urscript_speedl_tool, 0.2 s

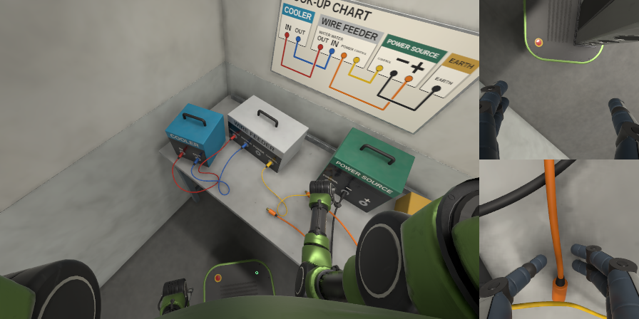R 388 926 337, 6 100 -7, -79 0 -61, 31, tips 0 -25 146, 12 24 147, -12 24 147. L -223 1069 -97, 0 100 -1, 12 -1 -99, 126, tips 0 75 145, 12 -74 147, -12 -74 147. Base. Head -7 57. Camera 1815, 0 84 54, 100 0 0

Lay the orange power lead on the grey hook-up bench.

speedl(in_tool([-0.001, 0.003, 0.004, -0.01, 0.01, 0.00]), a=5) # right
rq_move(192) # right
set_thumb([0.000, 0.000, 0.000]) # right
set_index([0.000, 0.000, 0.000]) # right
set_middle([0.000, 0.000, 0.000]) # right
speedl(in_tool([0.000, 0.000, 0.000, 0.00, 0.00, 0.00]), a=5) # left
rq_move(0) # left
set_thumb([0.000, 0.000, 0.000]) # left
set_index([0.000, 0.000, 0.000]) # left
set_middle([0.000, 0.000, 0.000]) # left
set_base([0.000, 0.000, 0.00])
set_head([0.00, 0.00])
